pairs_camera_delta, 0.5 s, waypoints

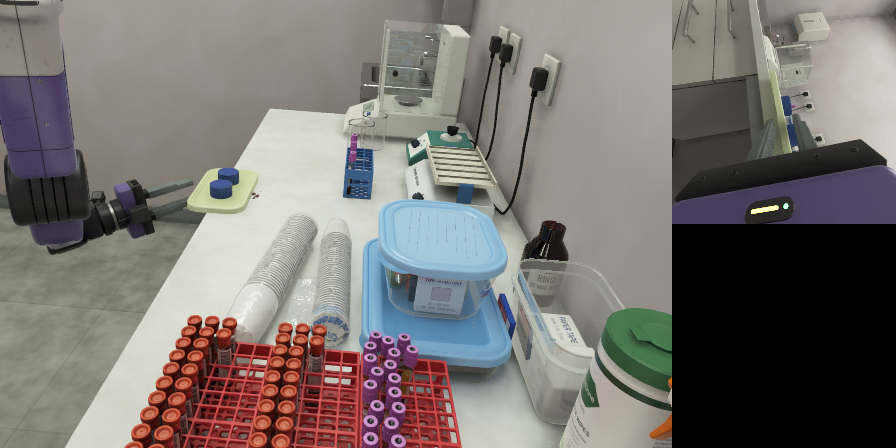R -324 -71 1161, 83 -33 45, -10 -88 -46, 31. Camera 510, 6 -88 -47

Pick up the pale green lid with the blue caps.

position x=+36 y=-14 z=+20 rotation rx=+0.0 ry=-0.4 rz=-0.2
